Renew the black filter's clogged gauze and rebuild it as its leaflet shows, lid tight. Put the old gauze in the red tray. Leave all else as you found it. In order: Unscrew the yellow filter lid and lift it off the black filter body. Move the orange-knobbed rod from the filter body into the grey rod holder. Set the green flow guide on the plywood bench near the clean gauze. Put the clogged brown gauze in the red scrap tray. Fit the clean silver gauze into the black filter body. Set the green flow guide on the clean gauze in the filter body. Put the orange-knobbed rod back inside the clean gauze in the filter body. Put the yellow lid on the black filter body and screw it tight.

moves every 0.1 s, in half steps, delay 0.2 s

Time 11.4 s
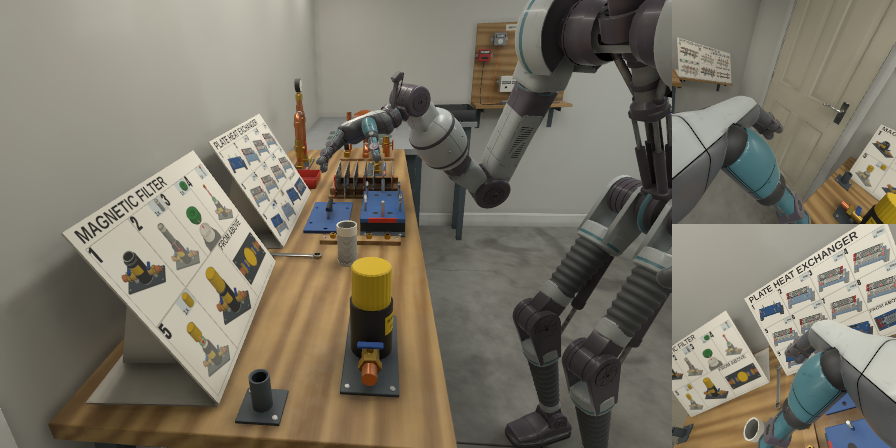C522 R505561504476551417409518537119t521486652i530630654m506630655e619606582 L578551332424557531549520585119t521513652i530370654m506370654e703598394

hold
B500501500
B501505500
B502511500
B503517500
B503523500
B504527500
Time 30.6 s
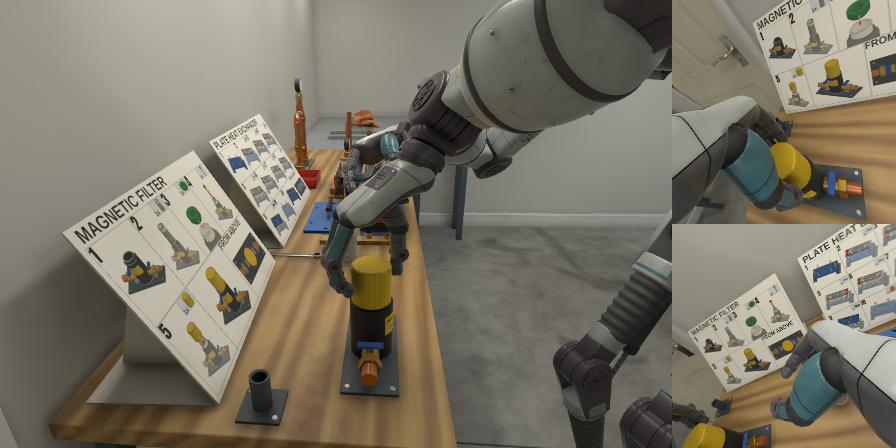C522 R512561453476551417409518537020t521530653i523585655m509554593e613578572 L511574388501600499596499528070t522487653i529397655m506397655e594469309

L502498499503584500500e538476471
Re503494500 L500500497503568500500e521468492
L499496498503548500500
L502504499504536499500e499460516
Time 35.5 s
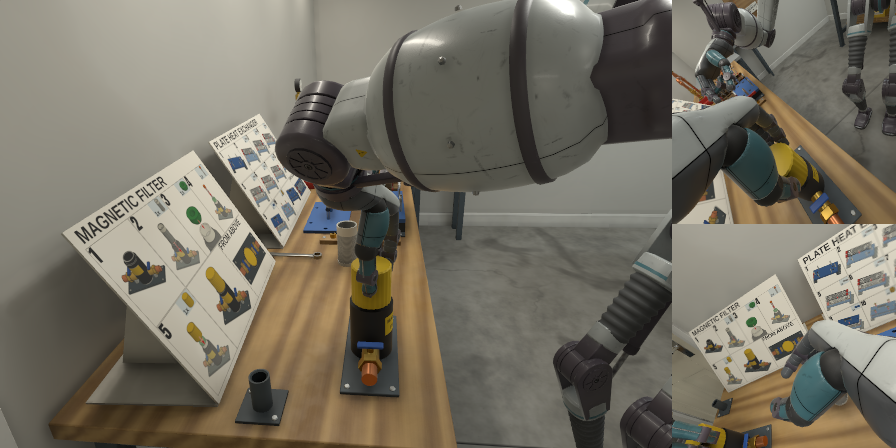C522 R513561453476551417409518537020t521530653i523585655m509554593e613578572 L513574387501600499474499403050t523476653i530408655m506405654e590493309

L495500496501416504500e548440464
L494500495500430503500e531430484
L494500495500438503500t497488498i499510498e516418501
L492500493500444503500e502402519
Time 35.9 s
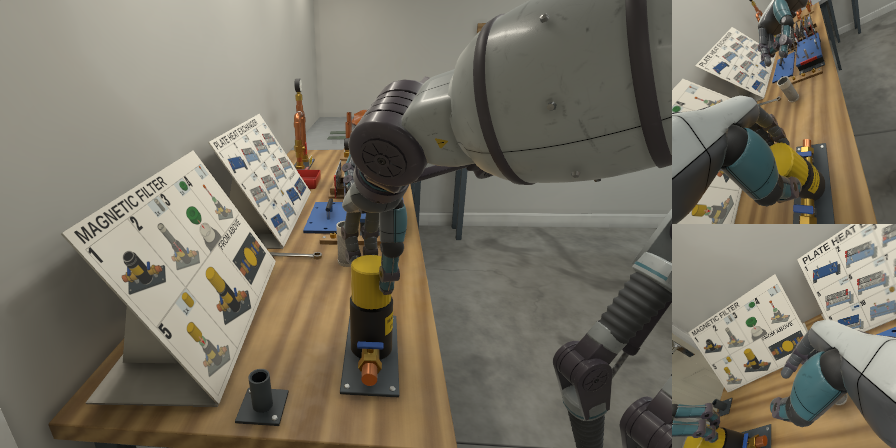C522 R513561453476551417409518537020t521530653i523585655m509554593e612578572 L513573388501600500537500407050t524477653i530408655m506406655e602485299

L494502495498454501500t496488498e495410526
L492500493498462501500e487408540
L494500492498466501500e483412548
L496500491498466501500e488426541
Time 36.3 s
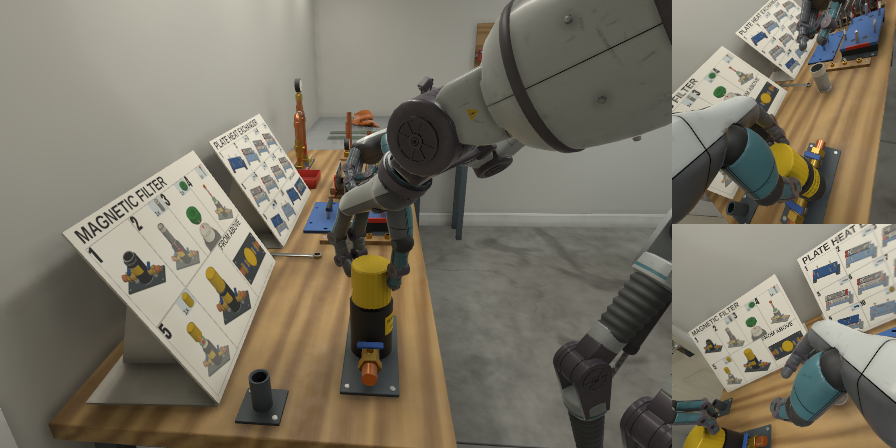C522 R512561453476551417409518537020t521530653i523585655m509554593e613578572 L512573389501600500568500427050t524477653i530408655m506406655e603467301

L496500491498466501500t496487497e496468518
L496502491498466501500e506514488
L497502492499458498500e512562463
Re501502502 L494502492497442500500t496486498i499510498m501507498e514604449
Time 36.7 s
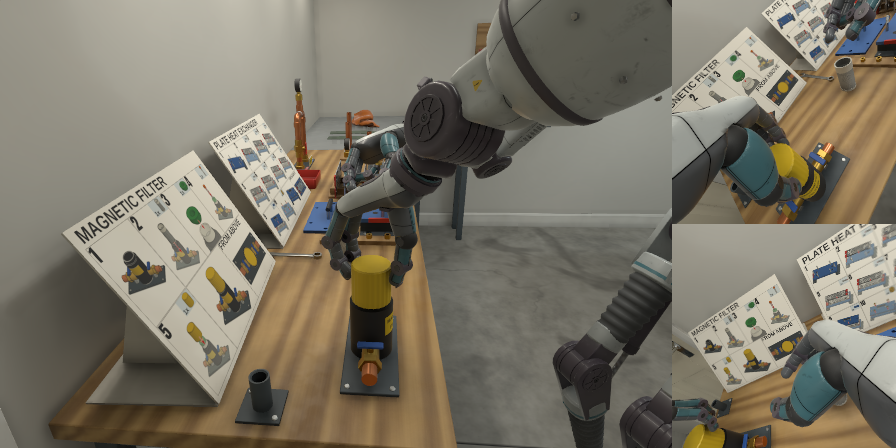C522 R512561453476551417409518537020t521530653i523585655m509554593e613578572 L512573389500600501584500445050t524477653i530408655m506406655e601454308

L493500490498428501500t497484498i499511498m501508498e507614460
L494500489498418501500
L494500489498408501500t497483497
L494500492496398501500t496484497e442520549
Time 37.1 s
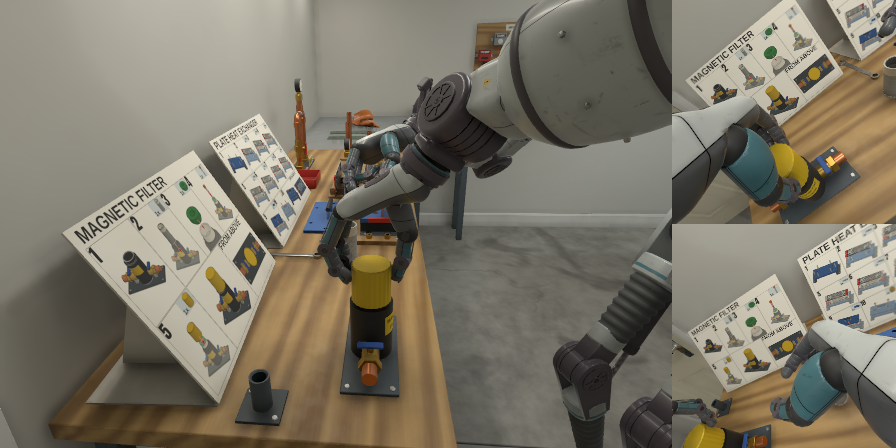C522 R512561453476551417409518537020t521530653i523585655m509554593e613578572 L511573389501600501600499492050t524477653i531409654m507407655e601475301

L494500492496392501500t496485497i499510498m500507498e426512571
L496500491496390501500e423508580
L498500491496388498500t496485498i499508499e425516584
L498500491496388498500t496484498m500506499e429510588
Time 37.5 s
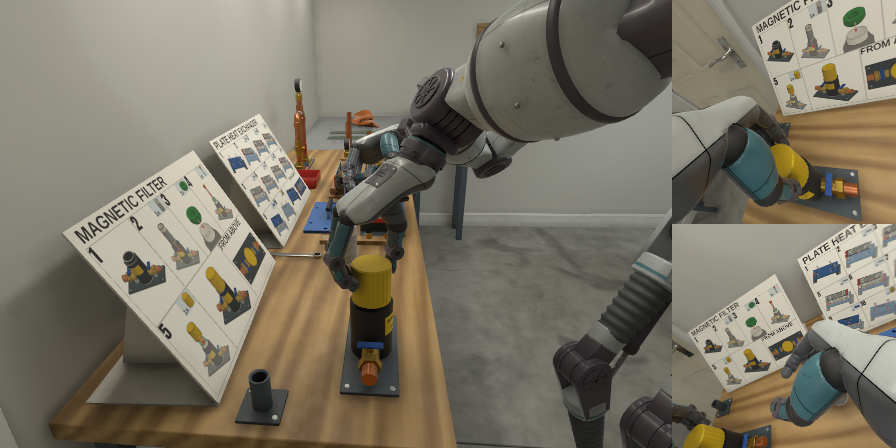C522 R512561453476551417409518537020t521530653i523585655m509554593e613578572 L510573389500600502579499562050t523479653i531410654m507407654e589479312

L500500493496388498500t497483497e438516581
L501500494496398498500e450522570
L502500496496416498500t499484498i499506499m500505499e463498560
L503500498496442498500t499486498e472472553
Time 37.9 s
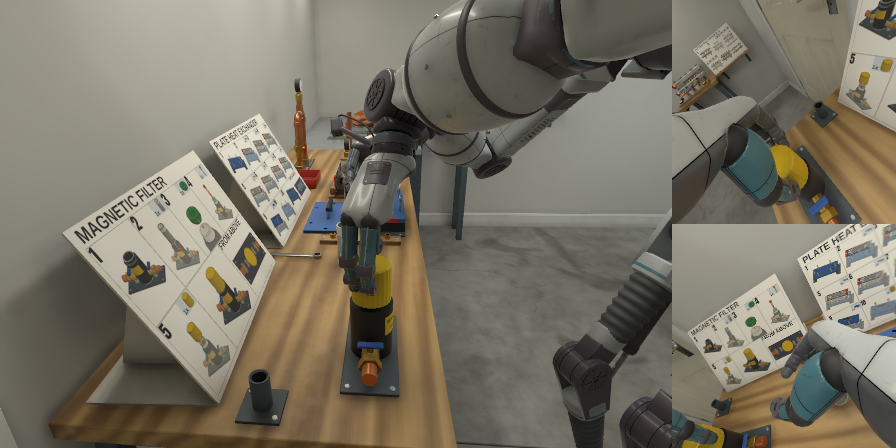C522 R512561453476551417409518537020t521530653i523585655m509554593e612578572 L509573388499600502520498598050t521479653i530411654m507407655e579481324

Li499505499
L502500499499494498500t500487498
hold
hold
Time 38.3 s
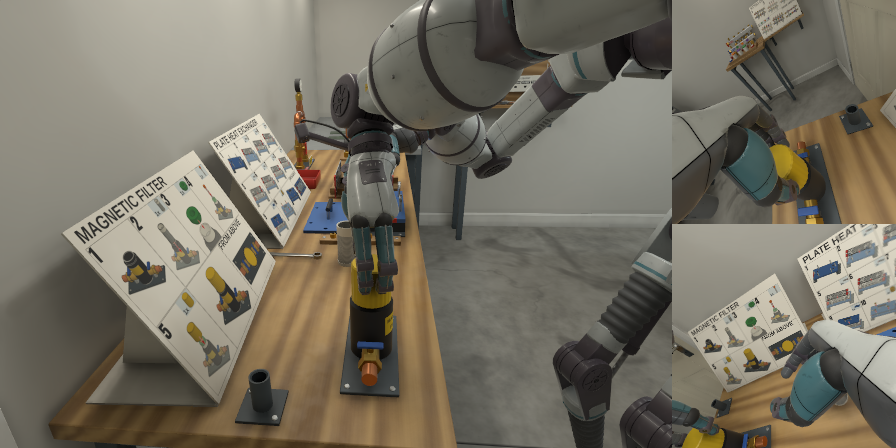C522 R512561453476551417409518537020t521530653i523585655m509554593e613578572 L509573387500600500486500599050t520479653i530410655m506407655e573479334

L500500500500500500500
hold
hold
hold
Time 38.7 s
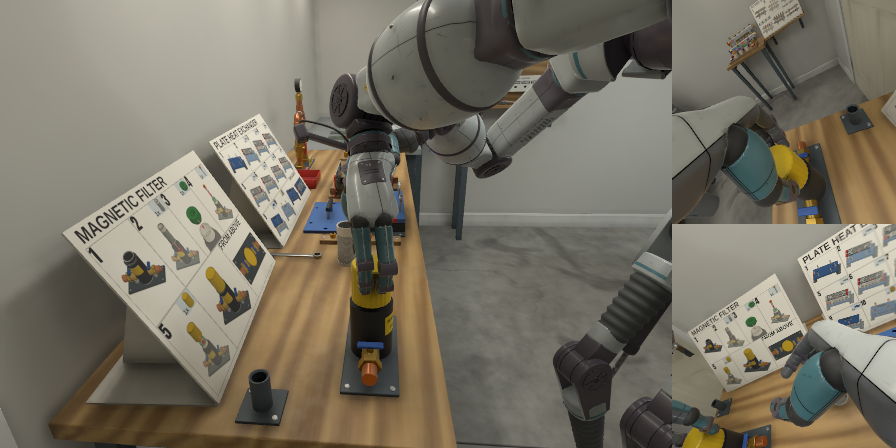C522 R512561453476551417409518537020t521530653i523585655m509554593e613578572 L509573387500600500485500599050t520479653i530410654m506407655e573479334

L500500500500500500500t502487498
hold
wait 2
Lt501491499i499504499m500504499
L503500500500498500500t500497500i500501500m500501500
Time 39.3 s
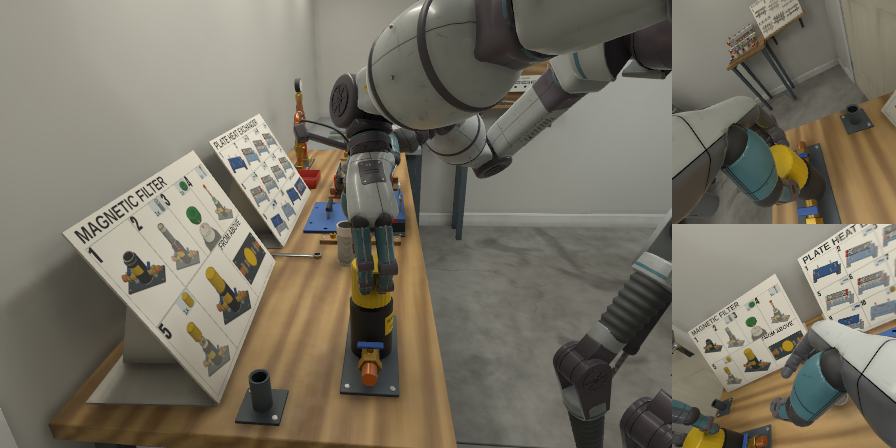C522 R512561453476551417409518537020t521530653i523585655m509554593e613578572 L509573387500600500485500599050t521479653i530410654m506407655e573479334

L503500500500500500500t500501500i500499500m500499500
L501500502500504500500
L501500502499508498500t500501500i500499500m500499500
L501500502500514500500i500499500m500499500
L501500502500534500500t499503500i500497500m500497500
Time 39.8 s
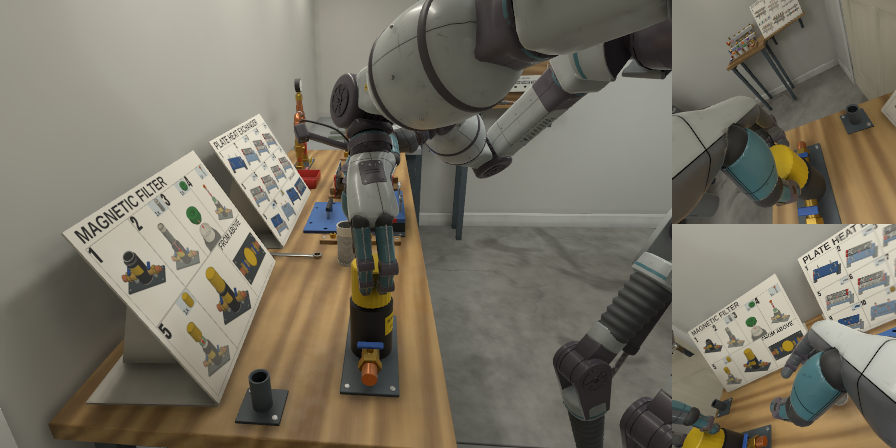C522 R512561453476551417409518537020t521530653i523585655m509554593e613578572 L509573387500600500486500599053t521480653i530408655m506406655e573479334

L500500500500556500500t499506500i500491500m500493500e520476473
L503500500500580500500t500507500i500489500m500492500
L503498500501598502500t500504500i500493500m500495500e544466442
L504500502501606502500e556466428
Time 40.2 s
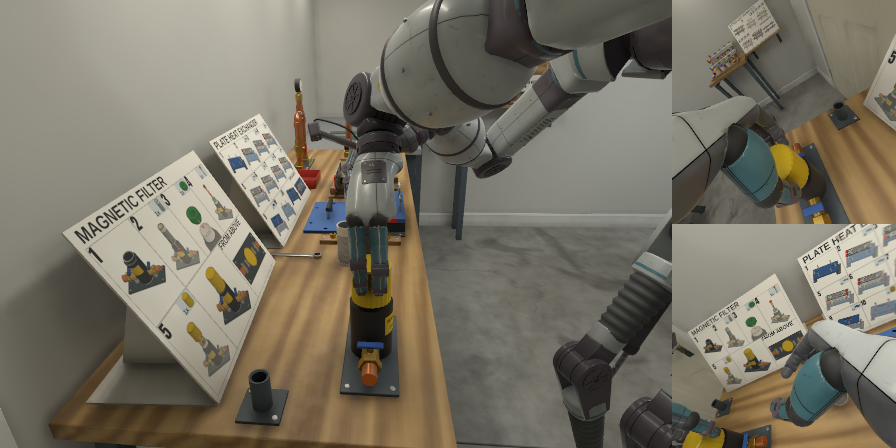C522 R512561453476551417409518537020t521530653i523585655m509554593e613578572 L509573388500600500509500600060t521483653i530404655m506402655e575477332

L504498502503608500500e566470421
L504500499503610500500
L503498498503610500500e576490418
L506500498503608500500e573490428
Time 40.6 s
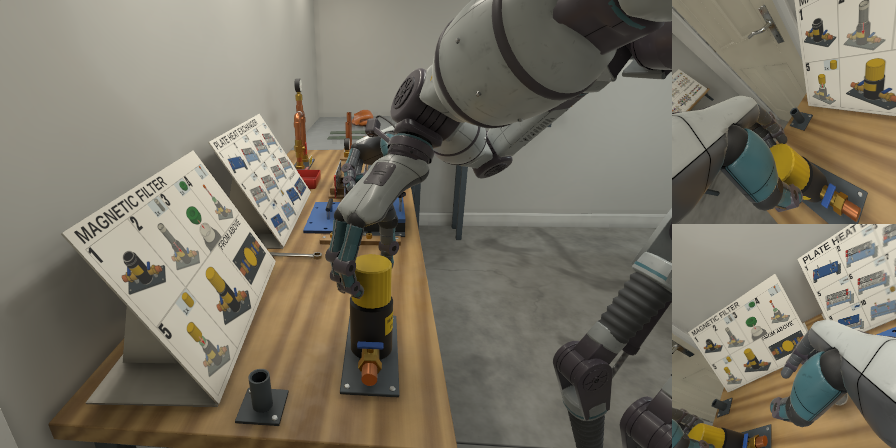C522 R512561453476551417409518537020t521530653i523585655m509554593e613578572 L510573388501600499573500568070t521487653i530397655m506397655e585470319

L504498499504604502500e564484442
L503498498504588502500
L500500497504570499500
L500500500504560499500e508448511
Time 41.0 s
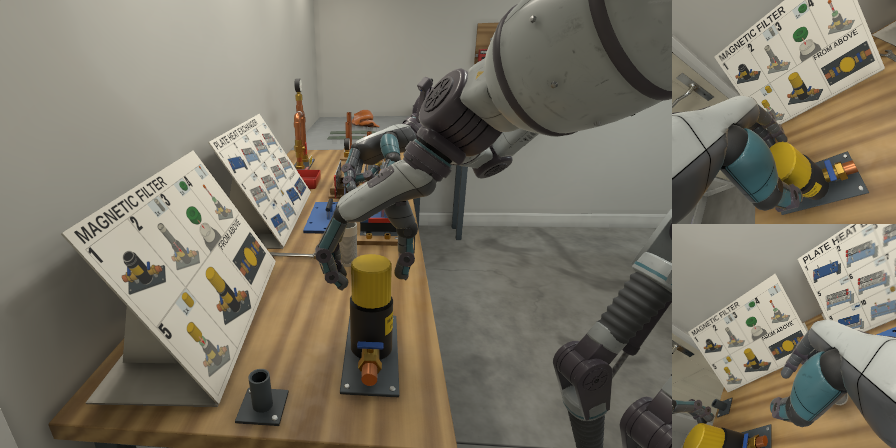C522 R512561453476551417409518537020t521530653i523585655m509554593e613578572 L511573388501600498600499498070t521487653i530397655m506397655e599467305

L499500498503556500500
L499496498503548500500
L498500497502538499500e497484510
L498498497502534499500e509532478
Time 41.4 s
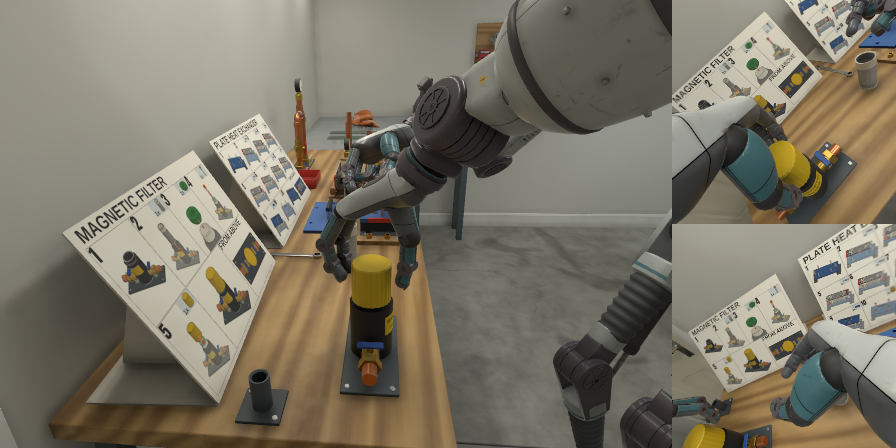C522 R512561453476551417409518537020t521530653i523585655m509554593e613578572 L512573388500600499586500449070t521487653i530397655m506397655e601455308

L500502497502534499500e516576455
Re499498498 L499498496502534499500e520596450
L500500497500536500500t500499500e514602459
L502500499500546500500
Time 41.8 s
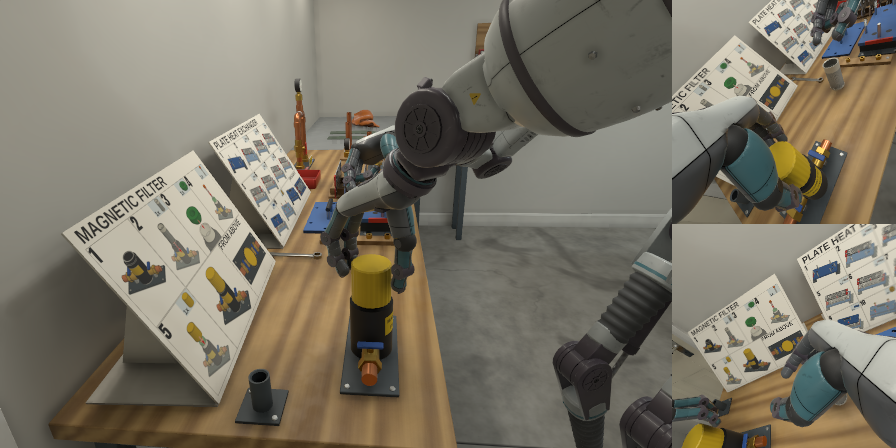C522 R512561453476551417409518537020t521530653i523585655m509554593e613578572 L511573388500600500573500431070t521487653i530397655m506397655e602462304

L500500500501556502500
L499500498503560500500e489576498
L500502497502566499500
L500502497499580498500e457554532
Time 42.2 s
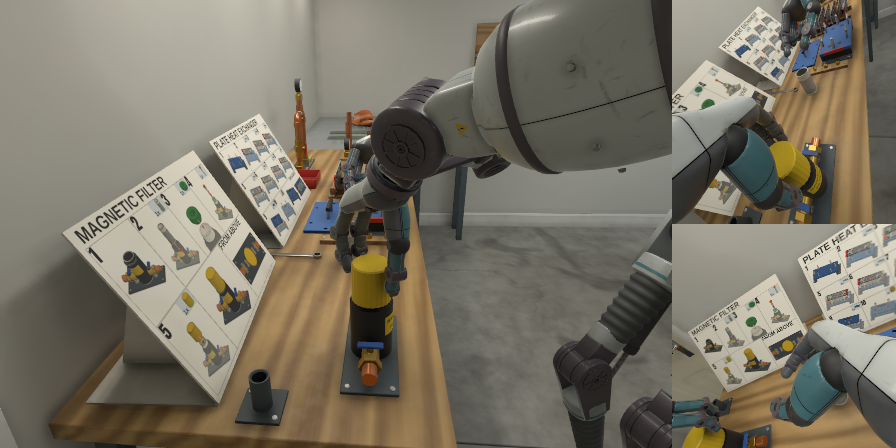C522 R512561453476551417409518537020t521530653i523585655m509554593e613578572 L512573388500600499547500412069t521487653i530397655m506397655e604482297

L499502498499592498500
L497500500499600498500e428530567
L497502500499606498500e421518582
L497500500497610500500e420506590
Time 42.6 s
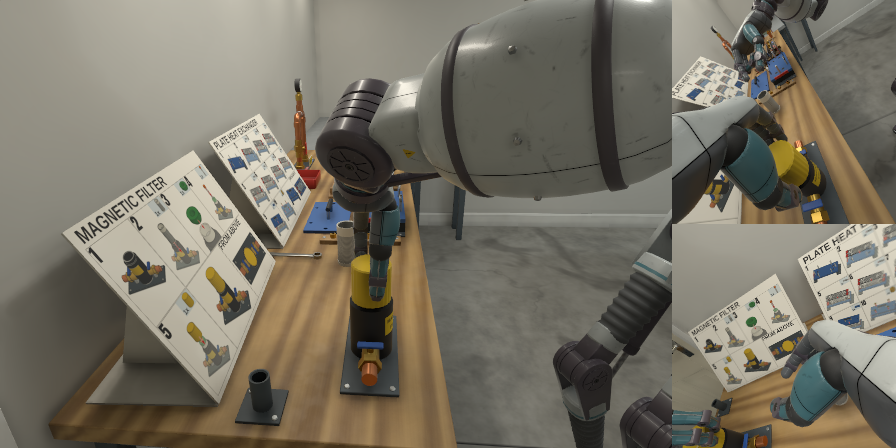C522 R512561453476551417409518537020t521530653i523585655m509554593e612578572 L512573387499600500494500400069t521486653i530397655m506397655e597494302

L497500500497610500500e422496593
L497504500494610499500e428482594
L494500499496606501500e440472587
L496498501496590501500
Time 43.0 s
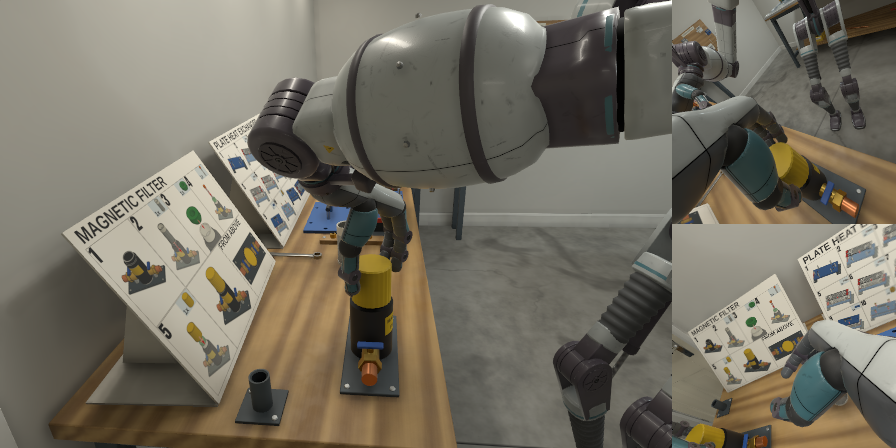C522 R512561453476551417409518537020t521530653i523585655m509554593e613578572 L512573386499600502426501433069t521486653i530397655m506397655e583497318

L497500500494568499500
L499504498494536499500
L499500498496512501500
hold
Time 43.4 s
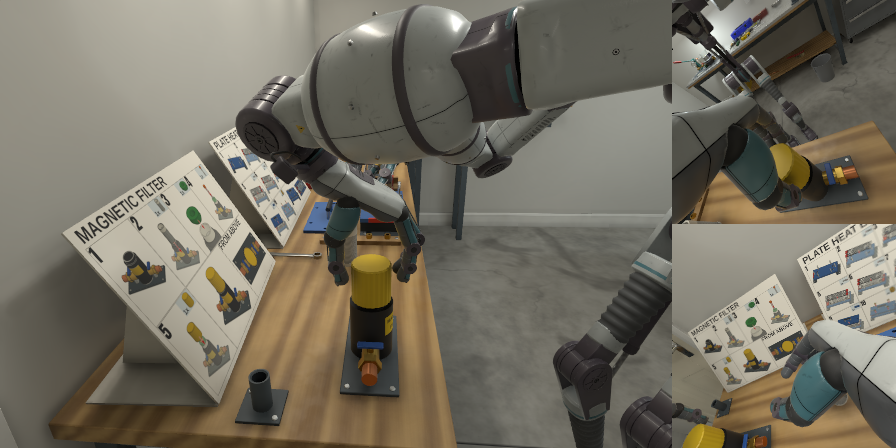C522 R512561453476551417409518537020t521530653i523585655m509554593e613578572 L511573387500600502400501490069t521486653i530397655m506397655e574494331

L499500498
Lt500498500i500502500m500503500
Lt500495500i500505500m500506500
Lt500491500i500509500m500509500
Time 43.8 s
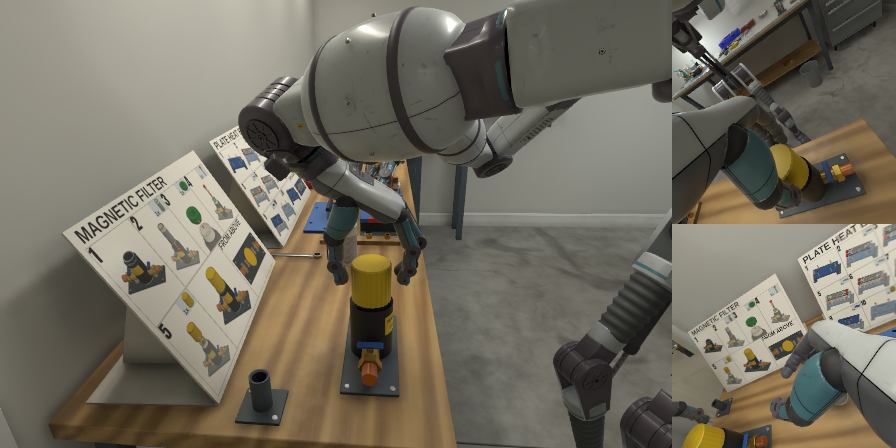C522 R512561453476551417409518537020t521530653i523585655m509554593e613578572 L511573386500600501400500496069t521486653i530397655m506397655e573493333

Lt500490500i500510500m500506500
Lt500496500i500505500m500506500
Lt500501500i500501500m500502499
Lt501486498i500509499m500506498
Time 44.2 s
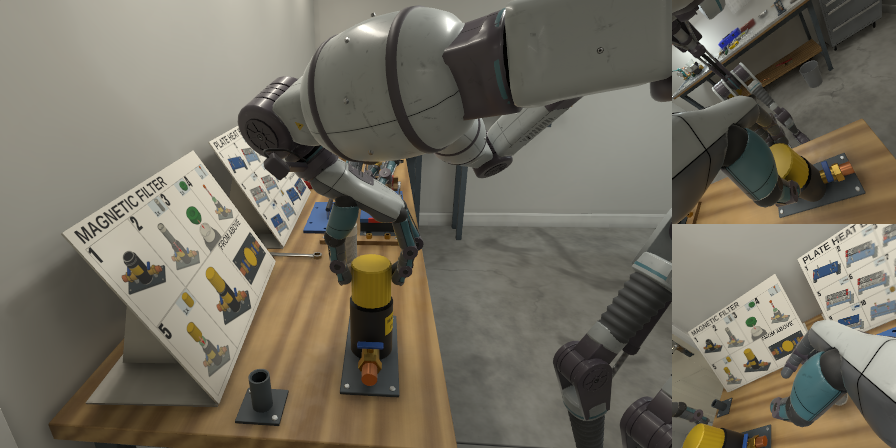C522 R512561453476551417409518537020t521530653i523585655m509554593e613578572 L511573386500600500400500496053t521479653i530406655m506405655e573493333

Lt502472494i499517496m500510497
L500500500500496500500t503466492i499521495m500512497
L500500500500474500500t502471493i499518496e508498487
L503500500500446500500i500518496m500513497
L503498500500418500500t502475495i500516497m501512498e533504448
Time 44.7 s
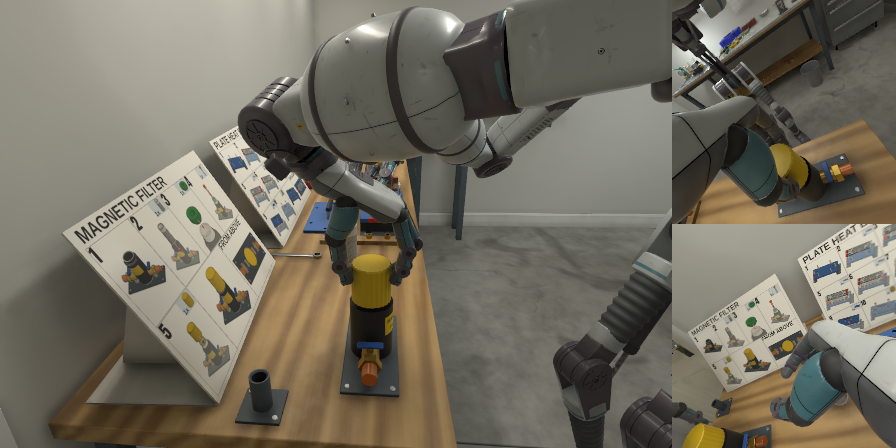C522 R512561453476551417409518537020t521530653i523585655m509554593e613578572 L511573386500600500401500489050t521477653i530408654m506406655e573493332

L501498502500398500500t502478496i500515497m501511498
L501500502501390502500t502480497i499513498m500510498e559504416
L498500501501388502500t502483497i499512498m500509498
L498500501501388502500t501485497i499510498e576488411
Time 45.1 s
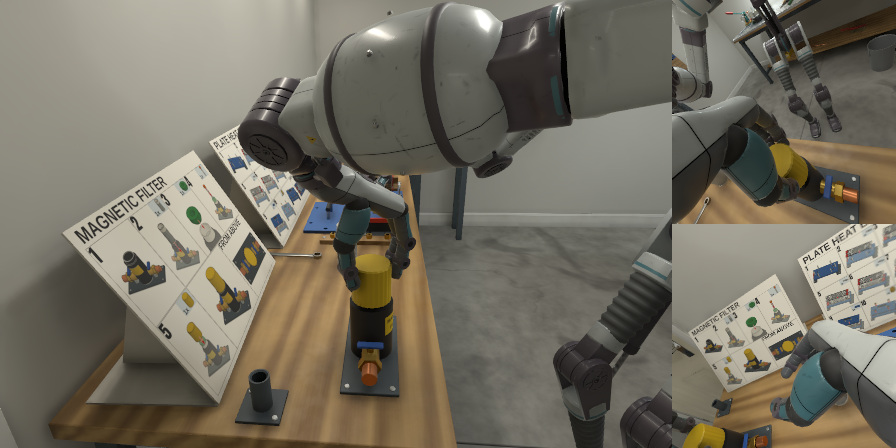C522 R512561453476551417409518537020t521530653i523585655m509554593e613578572 L512573387501600499422500437050t521477653i531408655m506406655e579494323

L496500501501390502500t500487498m500508498
L494500499502394503500i499510498e574464429
L494500499502400503500t499486498
L496500498502414503500t499485497i499511498e550440463
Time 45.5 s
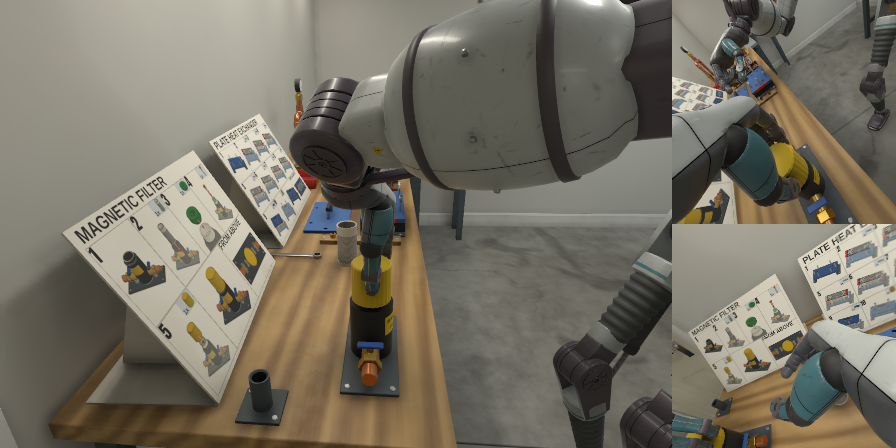C522 R513561453476551417409518537020t521530653i523585655m509554593e613578572 L512573388501600499498499400051t523477653i530407654m506406655e596490303

L495500496502430503500t498484497i499512498m500509498
L493500498500438503500
L492500496498442501500t498483497i499513498e505408514
L494500495498452501500t498482497e493406528
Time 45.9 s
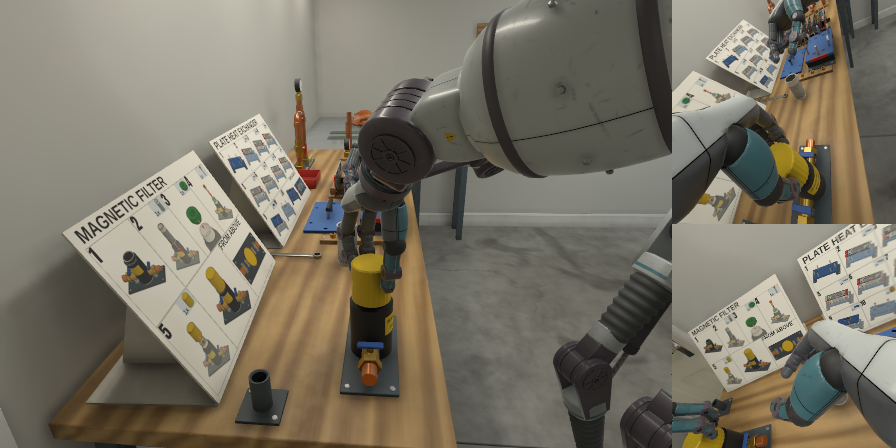C522 R513561453476551417409518537020t521530653i523585655m509554593e613578572 L512573388501600500545500411050t523477653i530407654m506406655e603481299

L494500495500462503500t497482497e490406537
L494500495500466503500e486408545
L495500494498466501500e485422546
L494500492497468500500t497483497i499511498e490454530
